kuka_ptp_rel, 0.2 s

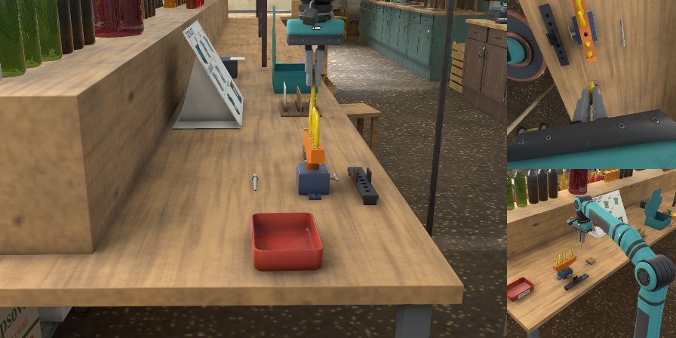R joints 7 2 84 0 93 73, 671 -71 1087, 0 -1 -100, 98 19 0, 6. Camera 574 1139 1290, 17 -93 -31, -98 -18 -1

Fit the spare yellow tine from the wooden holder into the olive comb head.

PTP_REL {A1 -3.38, A2 -0.05, A3 -2.72, A4 -0.01, A5 2.77, A6 3.38}
GRIP(0.0)
